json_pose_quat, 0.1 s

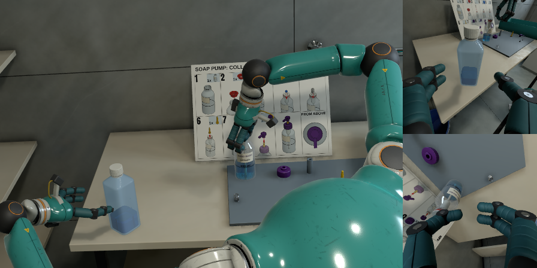R 546 -193 956, 27 4 -96, -42 90 -8, 23, tips 0 -21 129, 12 20 131, -12 19 130. L 608 229 931, 22 -90 -37, -97 -23 -1, 90, tips 0 54 145, 12 -53 147, -12 -53 146. Base. Camera -578 674 1768, 73 -48 -48, -58 -81 -7
{"right": {"position": [0.546, -0.193, 0.956], "rotation": [0.139, -0.219, 0.966, -0.009], "gripper": 0.023, "thumb": [0.000, -0.021, 0.129], "index": [0.012, 0.020, 0.131], "middle": [-0.012, 0.019, 0.130]}, "left": {"position": [0.608, 0.229, 0.931], "rotation": [0.343, 0.648, -0.516, 0.443], "gripper": 0.090, "thumb": [0.000, 0.054, 0.145], "index": [0.012, -0.053, 0.147], "middle": [-0.012, -0.053, 0.146]}, "base": [0.000, 0.000, 0.000]}

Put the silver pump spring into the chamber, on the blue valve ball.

{"right": {"position": [0.517, -0.168, 0.920], "rotation": [0.184, -0.277, 0.943, -0.014], "middle": [-0.012, 0.018, 0.130]}, "left": {"gripper": 0.091, "thumb": [0.000, 0.055, 0.146]}}
